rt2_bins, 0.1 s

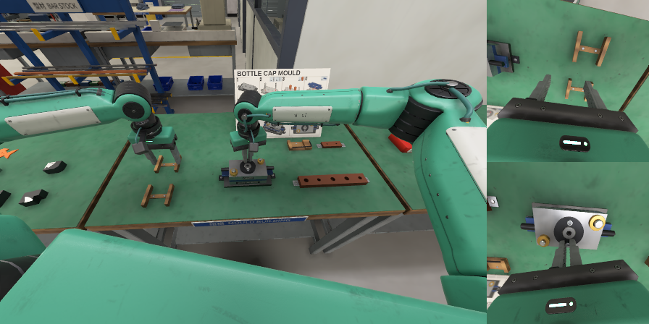R 524 69 93, -1 0 -100, -47 88 0, 8. L 429 327 137, -1 0 -100, -22 98 1, 67. Camera 131 16 544, 63 11 -77, 17 -98 0

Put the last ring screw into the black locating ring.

0 128 128 128 128 128 128 255 128 128 128 128 128 128 99
